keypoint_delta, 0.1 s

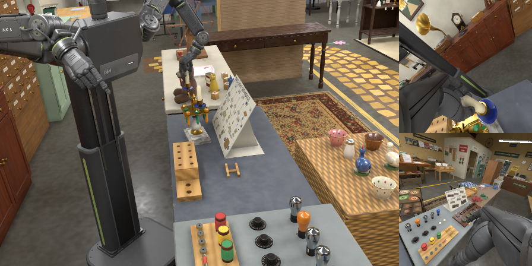R -276 338 954, 44 87 21, 43 0 -90, 53, tips 12 -5 104, 12 84 105, 5 37 62, -8 34 55, -18 33 50. L -111 645 1923, 1 100 2, 94 -2 35, 13, tips 13 -24 104, 20 -51 105, 5 -48 105, -9 -36 47, -18 -35 43. Base. Camera 961, -3 46 89, 100 7 0

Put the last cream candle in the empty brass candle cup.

R500500500498500504502500496t500500500i499499500m500500499l500501499 L500500500488500496512500504t500497499i500502499m500501499r500501501l500500500 B500500500
